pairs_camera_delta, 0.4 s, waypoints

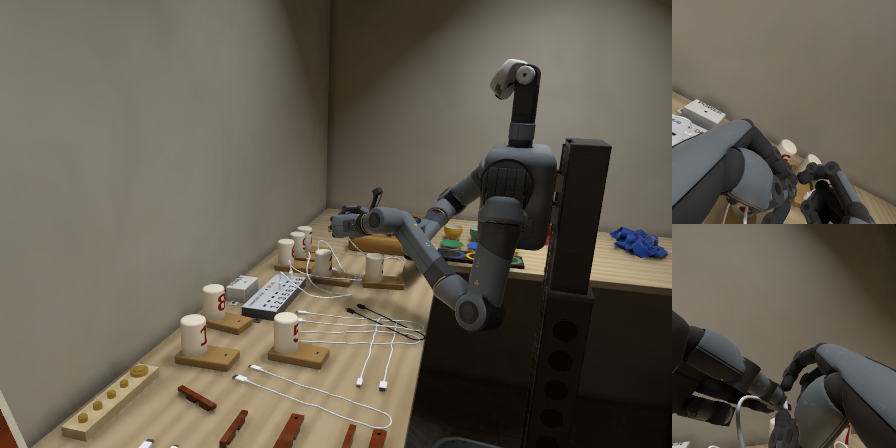R 19 12 1586, -89 44 4, -40 -83 39, 10, tips 17 29 107, 26 67 109, 6 43 72, -13 40 64. L 20 4 1562, -2 10 99, 100 -9 3, 0, tips 16 -40 123, 24 -48 124, 6 -55 125, -14 -42 56. Base. Camera 607, 3 -96 -26

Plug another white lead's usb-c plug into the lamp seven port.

R: position x=+24 y=-11 z=+8 grip=-1 thumb thumb_x=+0 thumb_y=+0 thumb_z=+0 index index_x=+0 index_y=-3 index_z=+0 middle middle_x=+0 middle_y=+0 middle_z=+2 ring ring_x=+0 ring_y=+0 ring_z=+2 | L: position x=+0 y=+0 z=+0 thumb thumb_x=+4 thumb_y=-30 thumb_z=-16 index index_x=-1 index_y=+16 index_z=-8 middle middle_x=+0 middle_y=+16 middle_z=-9 ring ring_x=+0 ring_y=+1 ring_z=+0 | base forward=+0 left=+0 turn_left=+0.0
